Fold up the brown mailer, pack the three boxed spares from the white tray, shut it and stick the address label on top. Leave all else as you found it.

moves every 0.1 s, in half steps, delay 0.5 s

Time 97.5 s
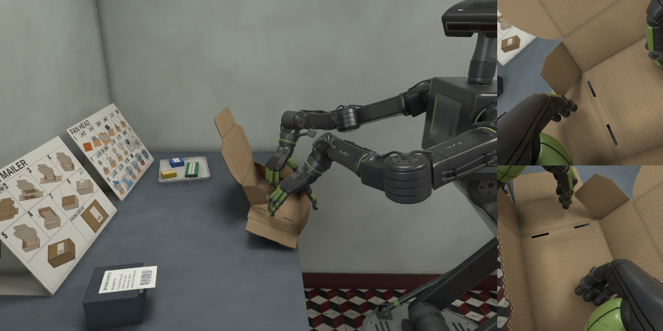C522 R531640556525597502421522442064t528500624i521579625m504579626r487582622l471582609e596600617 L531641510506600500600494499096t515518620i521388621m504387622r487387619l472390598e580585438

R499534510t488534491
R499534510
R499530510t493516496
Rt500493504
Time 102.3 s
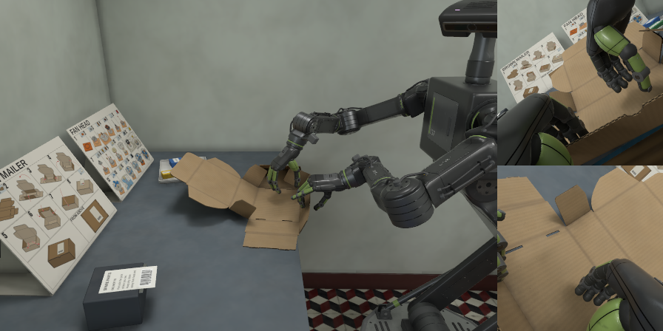C522 R532641554518598498405517475050t515514624i521579625m504579626r487580622l472582609e597603617 L546644524460591512591542491030t515484624i521439626m504439625r488439622l472394601e585601440

L515498485498494499500t500489499i499505498m500502499r500502499l500502501
L515498485500492500500t501479497i499509496m500504498r500501500l500502501
Lt502470492i499513494m500507497r500503499
Lt502476492i499512494m500506497r500503499l500499499
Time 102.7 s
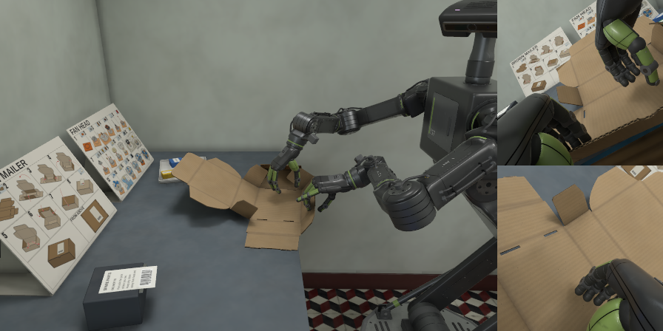C522 R532641554518598498405517475050t515514624i521579625m504579626r487580622l472582609e597603617 L548644521459591510591542496023t515484624i521446626m504445626r488445622l472394601e586602440

Lt502480492i498514494m501508497
Lt502481493l500498499
L502498499t503481493i499516493m500509497
R502498499 Lt502478492i497516492m500509497e496492501
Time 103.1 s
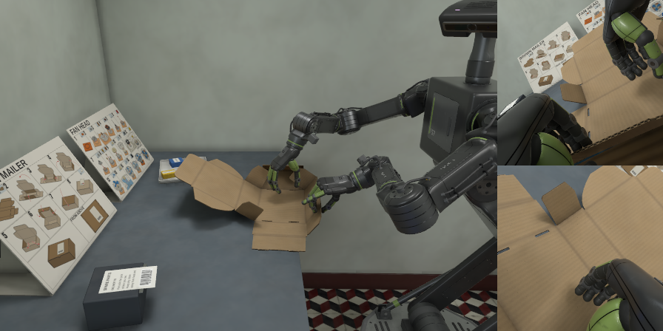C522 R532641554518598498405517475050t515514624i521579625m504579626r487580622l472582609e597603617 L551644518459591508591541501003t516470623i520453623m504449624r488446621l472396602e587604439

R501496488502502501500 L504500495498498499500t502477491m500510496r500501500l500501501
R499494475504504501500 L505500491498494499500
R497492468504504501500 L507500490501492498500
R499492468504502501500 L508500488501494498500t504475490i498513493r500501500l500502501
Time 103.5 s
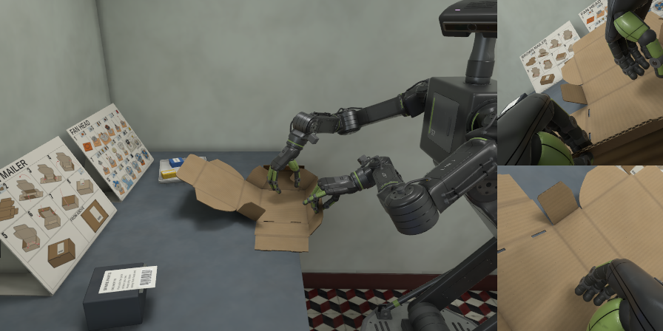C522 R532641554518598498405517475050t515514624i521579625m504579626r487580622l472582609e597603617 L551644518458591508591542501000t516467622i521455624m505451624r488448620l472394601e586604439

R499494481 L506500487500494500500
L505500489500492500500
L507500490500492500500r501501500l500499499
L507500490500494500500
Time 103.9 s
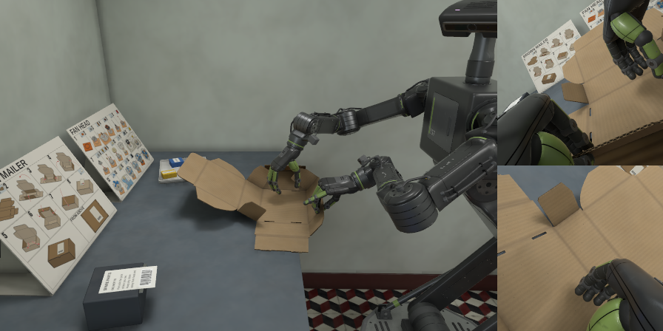C522 R531640551518598499404517477050t515514624i521579625m504579626r487580622l472582609e595602614 L552644517458591506591542503000t515468623i521456623m502452625r488449620l472395602e586603439

L505500489501494498500
L505500491501494498500
L504500493
L503500497500498500500
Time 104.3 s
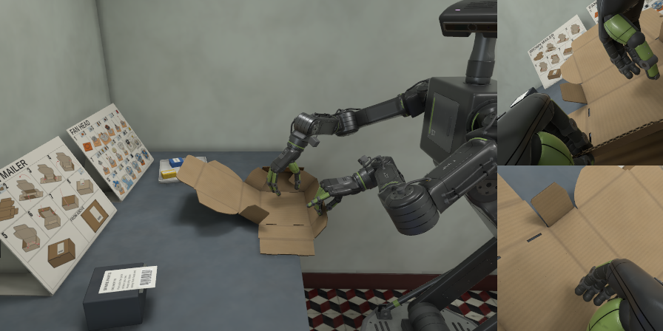C522 R531639547517598500404517478050t515514624i521579625m504579626r487580622l472582609e594602611 L553644514458591504591541508000t515468623i520456623m502453625r488450620l472396602e587604439

hold
hold
Lt501487496i500507497m502505498l500499500
Lt501500500i500501500m500501500l499500500
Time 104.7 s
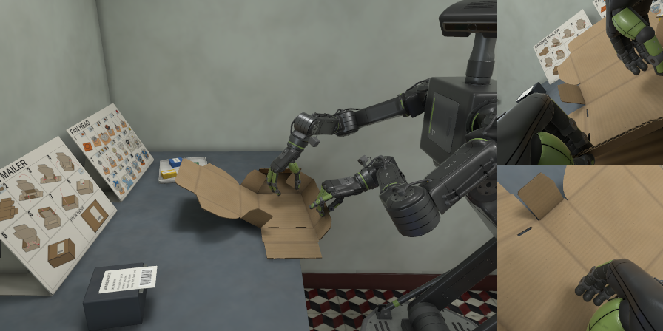C522 R531639547517598500404517478050t515514624i521579625m504579626r487580622l472582609e594602611 L554644512458591502590541511000t515468623i520456623m502453625r488450620l472395602e587605439

Lt500502500i500498500m499498500r500498500l500498499
Lt500504500i499496501m499495500r500496500l500496497
Lt500510500i500485500m498481501r499487501l500490492
Lt499523501i500464501m498465500r499476502l499486488
Lt499530501i499459500m499466500r499472502
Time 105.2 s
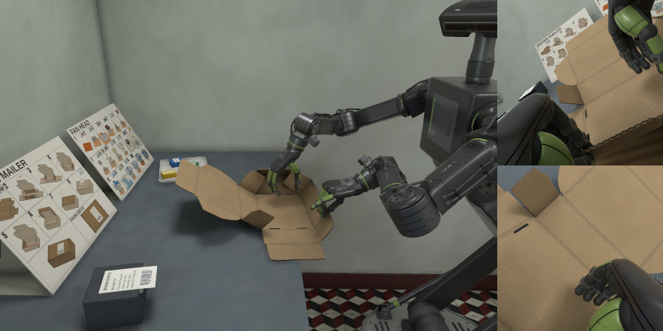C522 R531639547517598500404517478050t515514624i521579625m504579626r487580622l472582609e594602612 L554644512458591502590541512000t516468623i521455624m503453625r488450620l472394601e587605439

Lt500520500i500471500m502477499r499479501l499491491
Lt500506500i500488500m503489500r500484499l499495494
Lt500497500r501491499l499496495
R501502502498494499500 Lr501494499
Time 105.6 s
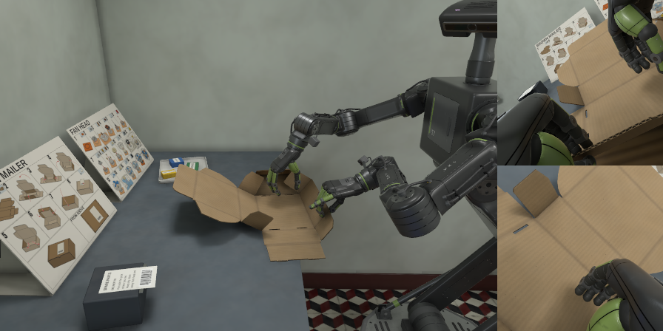C522 R531640547517598500404517478050t515514624i521579625m504579626r487580622l472582609e594602612 L554644512459591502590541512017t516476623i521446624m501442626r488442621l471388596e587605439

R498510506496484499500e504496509 Lm501500500l500500501
R496516507494476498500 Ll501503504
R494520507492472498500 Ll502506507
R496526507492476498500 L508486500l502507507
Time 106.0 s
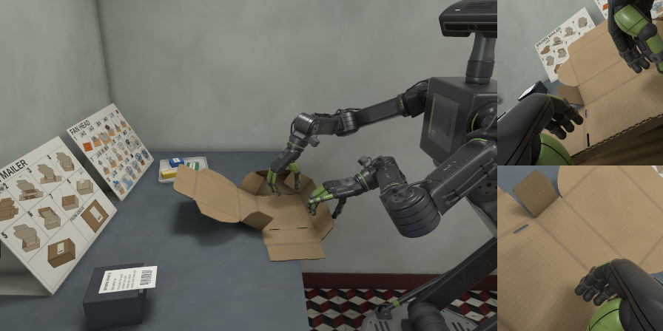C522 R531639547517598500404517478050t515514624i521579625m504579626r487580622l472582609e594602612 L554644512459591502590541512072t515499624i521410625m503411625r487414622l470377585e587605439

R498532506496486499500 L519460499l501507507
R501536502498494499500 L516442494502500499500l500508507e490476493
R502536499 L502440486505502495500l500507506e494466477
R502526499 L472456475508504488500l500506505e507462454
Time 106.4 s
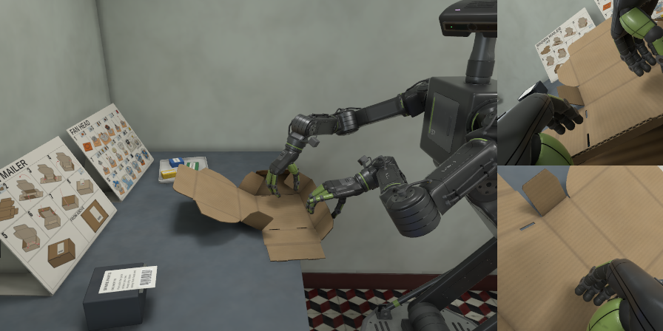C522 R530642548519598500408517464050t515514624i521579625m504579626r487580622l472582609e595602613 L554644512458591502590541512070t515496625i521410625m504411626r488410621l470378587e587605439

R506522502m499503501 L436478463512506480500l500507505e521460433
R506522502m499505501 L412492458517506478500e528462429
L406496457517506478500l500507504e527466441
Ri501502501m500507502 L406496457517506478500l500506504e521468454
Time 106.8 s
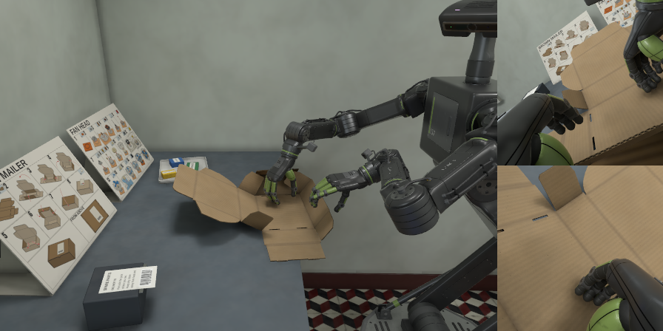C522 R529649549519598498412517455049t515514624i521579625m504578625r487580622l472582609e596605613 L556635511459591504591540512070t515496625i521410625m504411626r488410621l471387596e586600437

Ri501503501m500508502 L406496457517508478500l501510505e515472469
Ri501504501m500509503r500503501 L406496459517508478500l500507504e507476481
Rm500510503 L406500459517506478500
L421514465514506481500l501504502
